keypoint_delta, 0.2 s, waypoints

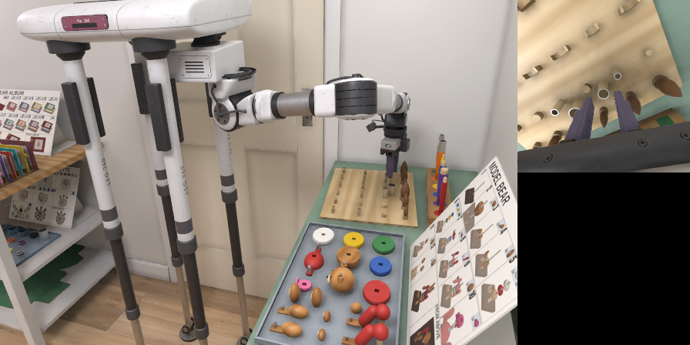R 398 549 1180, 1 100 1, 58 -1 82, 31. Base. Camera 615, -3 41 91, 100 6 0

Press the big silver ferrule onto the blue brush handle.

R499510502500500500500500500 B500500500
